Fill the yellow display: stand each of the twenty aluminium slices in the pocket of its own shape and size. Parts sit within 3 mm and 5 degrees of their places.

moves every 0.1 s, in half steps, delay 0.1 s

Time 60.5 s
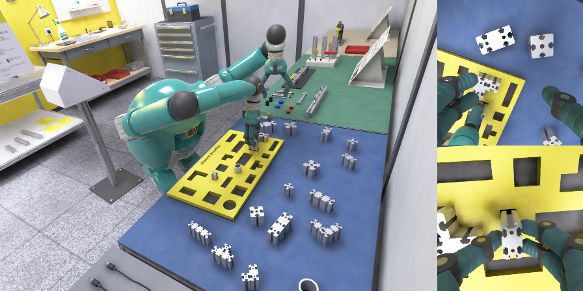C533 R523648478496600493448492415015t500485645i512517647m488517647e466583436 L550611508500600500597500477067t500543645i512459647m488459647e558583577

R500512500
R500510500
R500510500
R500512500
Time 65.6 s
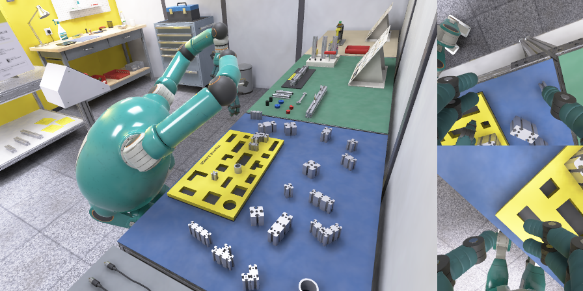C533 R503630519500600499533500406027t500477646i512522647m488521646e498577445 L497611559500600500580500560067t500543645i512459647m488459647e448583608

B500496507
hold
hold
hold
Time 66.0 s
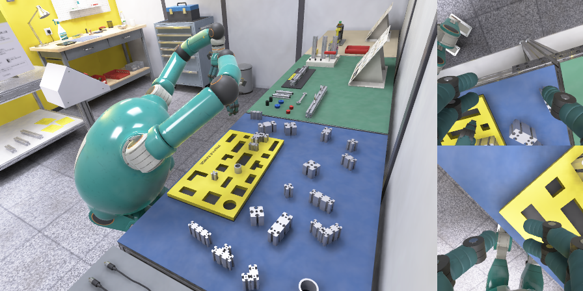C533 R502631519500600500535500406027t500477646i512522647m488521646e498577445 L495611560500600500579500562067t500543645i512459647m488459647e446583608

hold
hold
R507500479t500497500i500503500m500504500
R516502457500504500500
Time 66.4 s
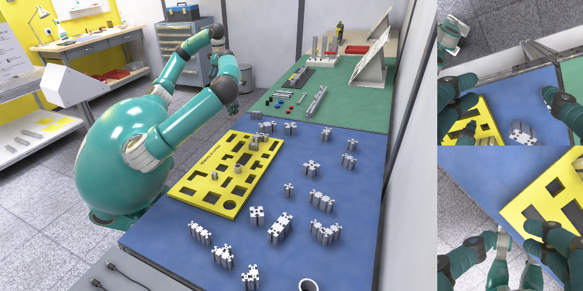C533 R503630518500600499535499406028t500477646i512522647m488522646e499577443 L495611560500600500579500562067t500543645i512459647m488459647e446583608

R527502430500510500500t500497500
R533502413500516500500
R538500398500526500500
R540500392500534500500e497494399
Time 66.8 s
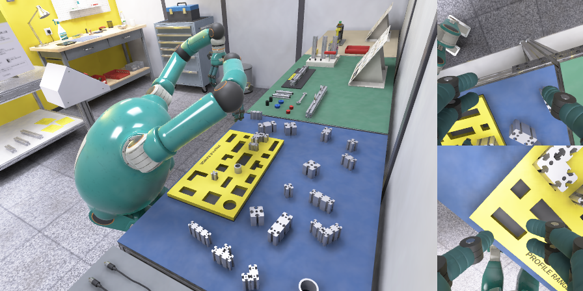C533 R509631503500600500526500403034t500474646i512525647m488525646e501577431 L495611560500600500579500562067t500543645i512459647m488459647e446583608

R541500388498540500500
R541500386498544501500
R541502386500548502500
R543502389500552500500
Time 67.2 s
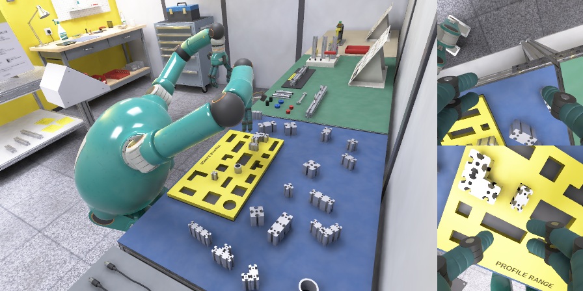C533 R518631479500600500495500400034t500474646i512525647m488525646e500577409 L495611560500600500579500562067t500543645i512459647m488459647e446583608

R541500388498556500500e470504419
R541500388498558500500e466504424
R541502388498560500500e466508428
R543506387498564500500e466512434
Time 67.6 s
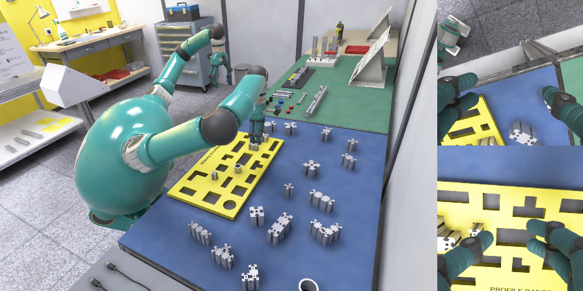C533 R527631455500600500454500411034t500474646i512525647m488525646e494579390 L495611560500600500579500562067t500543645i512459647m488459647e446583608

R543506389500566500500e467514441
R543508389500566500500e469518448
R541514388500568500500e472518454
R540520392498570500500e474518461
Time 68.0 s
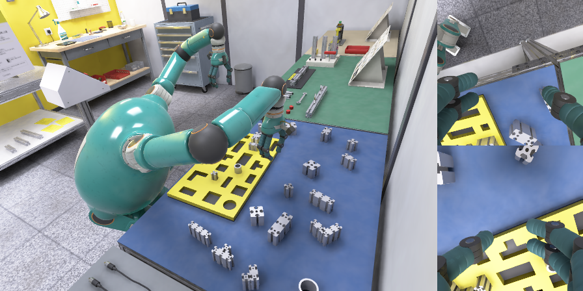C533 R536633430500600501417500444034t500474646i512525647m488525646e487582376 L495611560500600500579500562067t500543645i512459647m488459647e446583608

R535530403498562500500e481520469
R527540420498552500500e485518476
R517544453500532500500
R506538485500512500500
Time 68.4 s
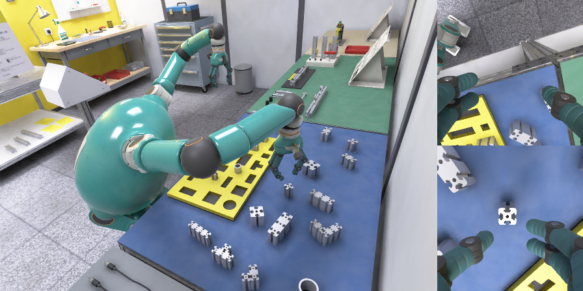C533 R544641411500600500401500485034t500474646i512525647m488525646e482587368 L495611560500600500579500562067t500543645i512459647m488459647e446584608

R500524498
hold
hold
hold
R501514502500498500500
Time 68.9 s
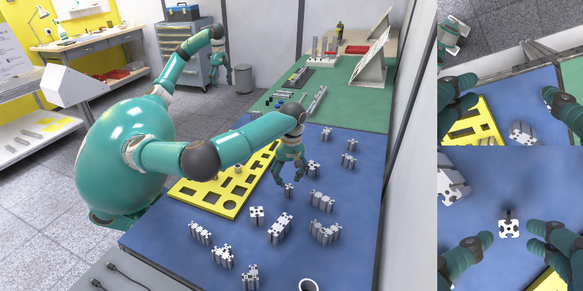C533 R544644411500600500401500486034t500474646i512525647m488525646e482588368 L495611560500600500579500562067t500543645i512459647m488459647e446583608

R501528504
R501540502
R500542500
R500528500
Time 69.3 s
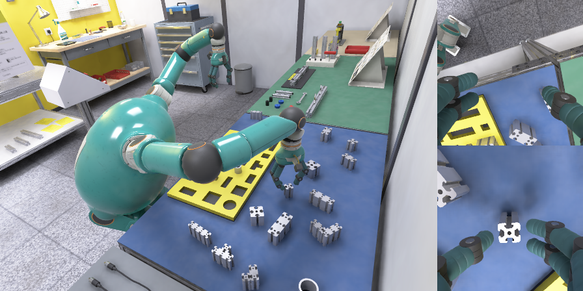C533 R544649411500600500401500486034t500474646i512525647m488525646e483590368 L495611560500600500579500562067t500543645i512459647m488459647e446584608

R500510500
hold
hold
Rt500509500i500495500m500492500
Rt500511500m500489500
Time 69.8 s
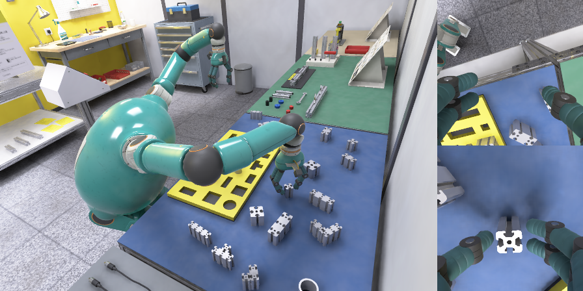C533 R544653411500600500401500486034t500474646i512525647m488525646e483591368 L495611560500600500579500562067t500543645i512459647m488459647e446584608

Rt500505500i500495500m500495500
Ri500495500
Rt500504498i500498499m500497499
Rt500509497i500496498m500494498
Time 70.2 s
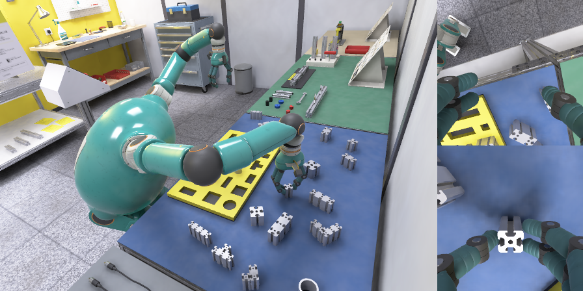C533 R544653411500600500401500486023t500480646i512520647m488519647e483591368 L495611560500600500579500562067t500543645i512459647m488459647e446584608

Rt500513495i500494497m500491497
Ri500492498m500490497
R500492502t500511496i500492498
R500476502
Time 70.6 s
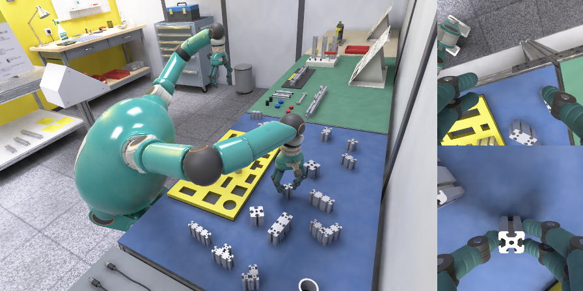C533 R544653411500600500401500486020t500482645i512520646m488519647e483591368 L495611560500600500579500562067t500543645i512459647m488459647e446584608

R496460518500494500500
R489454547500486500500
R480456577500480500500e516474528
R474460601500474500500e523470540
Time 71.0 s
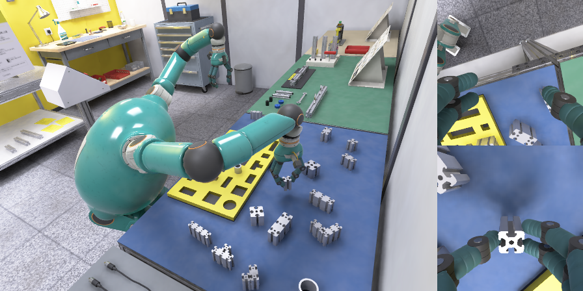C533 R543646416500600500402500481020t500482645i512520647m488519647e484589369 L495611560500600500579500562067t500543645i512459647m488459647e446583608

R470470612500468500500e529472550
R469478616500466500500
R468482618500468500500
R468484620502468500500
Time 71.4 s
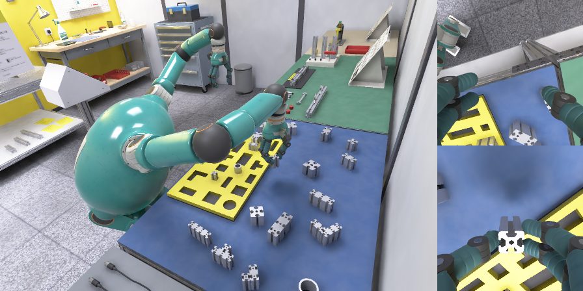C533 R535638442501600499410500457020t500482645i512520646m488519647e492582384 L495611560500600500579500562067t500543645i512459647m488459647e446583608

R468488618502468500500e534482576
R468492618501466502500e530480583
R468496618500466500500
R468498620500468500500
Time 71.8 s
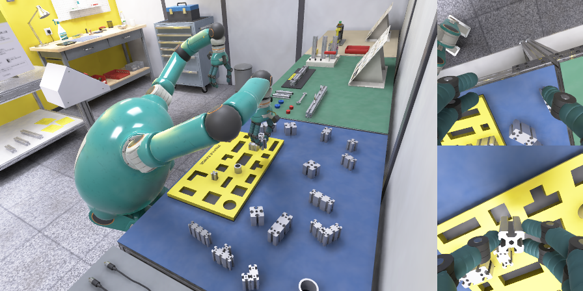C533 R529636464500600500421500438020t500482645i512520646m488519647e497579397 L495611560500600500579500562067t500543645i512459647m488459647e446583608

R468504620502468500500
R468510618502468500500
R471518606502470500500
R477528587502476500500e506510578
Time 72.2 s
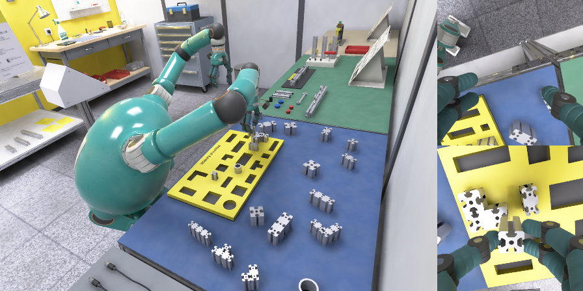C533 R521637493500600499441499419020t500482645i512520646m488519647e503580423 L495611560500600500579500562067t500543645i512459647m488459647e446583608

R484534558502484499500
R492532525
R499524504
hold
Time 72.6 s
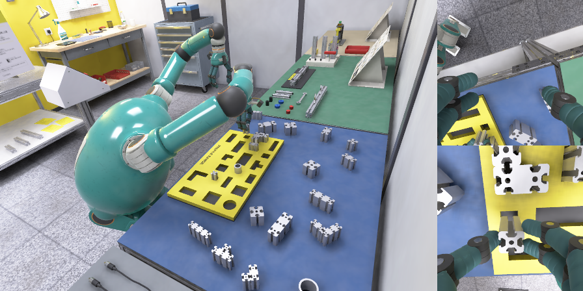C533 R518643503500600500449500414020t500482645i512520646m488519647e503581430 L495611560500600500579500562067t500543645i512459647m488459647e446583608

R500502500500500500500
R500500500
hold
R500502500500498500500
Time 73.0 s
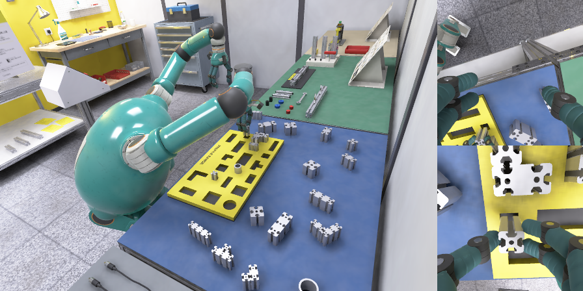C533 R518645503500600500449500414020t500482645i512520646m488519647e504582430 L495611560500600500579500562067t500543645i512459647m488459647e446583608

R500506502500496502500
R501510504497494503500
R501512502497494503500
R500512502498496501500
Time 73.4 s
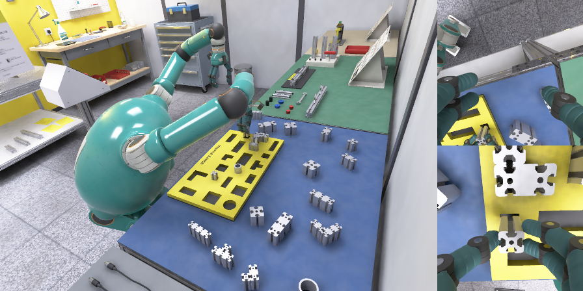C533 R518647504498600499453498412020t500482645i512520646m488519647e504584431 L495611560500600500579500562067t500543645i512459647m488459647e446583608

R500512500
R500512500
R500512500
R500510500
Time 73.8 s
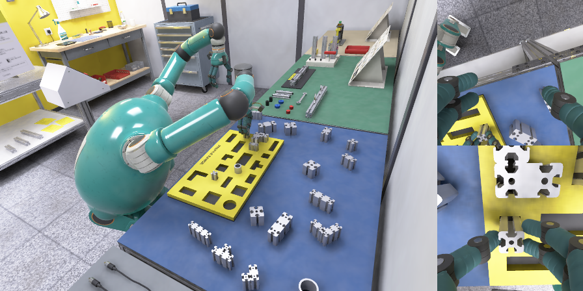C533 R518649504498600498453497412020t500482645i512520646m488519647e505585432 L495611560500600500579500562067t500543645i512459647m488459647e446583608

R500510500
R500510500
R500512500
R500508500
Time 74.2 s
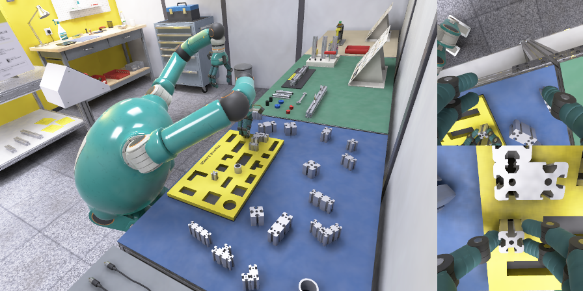C533 R518652504498600498453498412020t500482645i512520646m488519647e505586432 L495611560500600500579500562067t500543645i512459647m488459647e446583608

hold
R500500500
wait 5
Rt500506498i500495498m500494498
R500498500t500501500i500499500m500499500
Rt500499500i500501500m500501500
R500494500t500498500i500503500m500503500
R500484500t500497500i500504500m500504500
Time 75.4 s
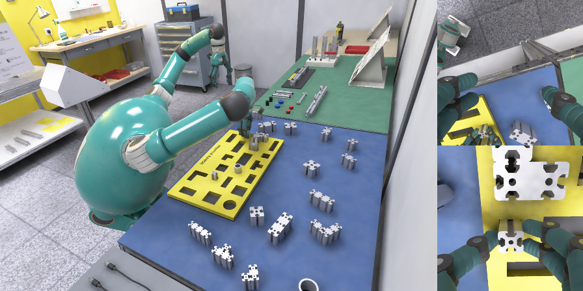C533 R518652504498600498453497412023t500480646i512521647m488520647e505586432 L495611560500600500579500562067t500543645i512459647m488459647e446584608

R502470499t500492500i500507500m500507500
R509454488500502500500t500485500i500513500m500513500
R521444472500506500500i500510500
R545454441500514500500
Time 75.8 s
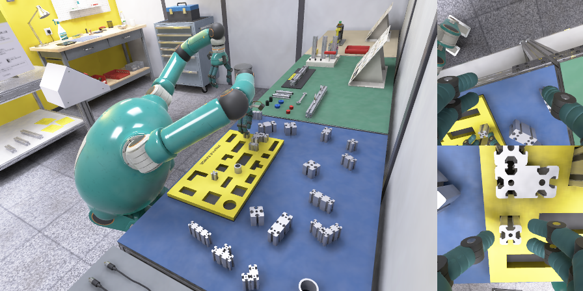C533 R519645503498600498453497412039t500472646i512528647m488527647e504583431 L495611560500600500579500562067t500543645i512459647m488459647e446583608

R566472413500518500500
R577486399500522500500
R580492397500522498500e495500435
R578496397499524498500e493504441
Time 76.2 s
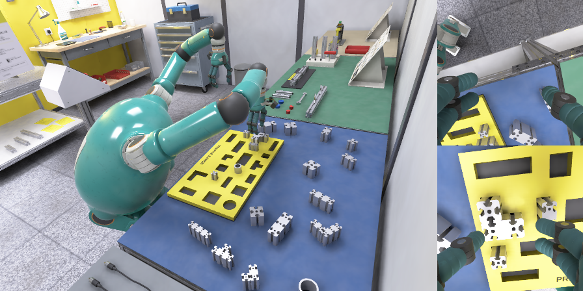C533 R534638484498600499440498420053t500464646i512534647m488534647e504582415 L495611560500600500579500562067t500543645i512459647m488459647e446584608

R575496399499524498500e496512448
R578500397499522498500e496512456
R578500397500522498500
R576502397500522500500
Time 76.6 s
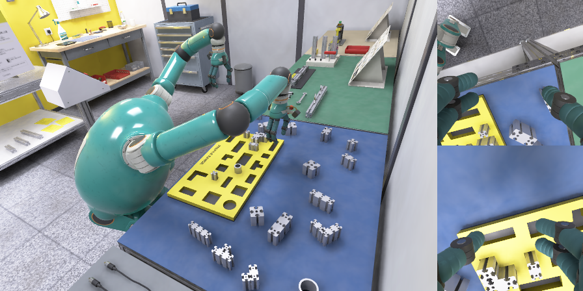C533 R551637462499600499427499431053t500464646i512534647m488535647e503585405 L495611560500600500579500562067t500543645i512459647m488459647e446583608

R575506399500522500500
R571512410499520498500
R560518422499518498500
R538526451499512498500
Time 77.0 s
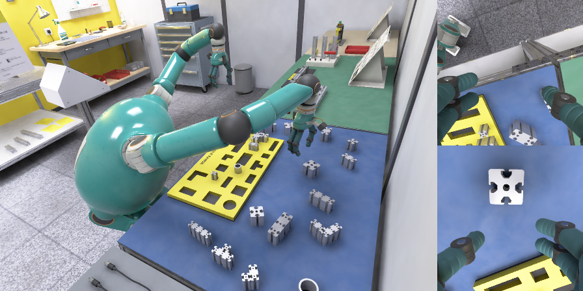C533 R565638443499600500418499442053t500464646i512534647m488535647e504589402 L495611560500600500579500562067t500543645i512459647m488459647e446584608

R518532477
R503524495
hold
hold
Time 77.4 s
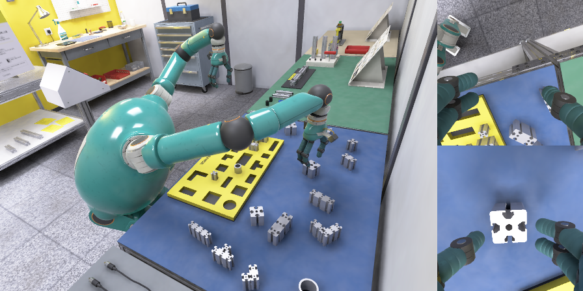C533 R570644436500600500415500447053t500464646i512534647m488535647e505592401 L495611560500600500579500562067t500543645i512459647m488459647e446583608

hold
R502520500
R502540500
R500544500
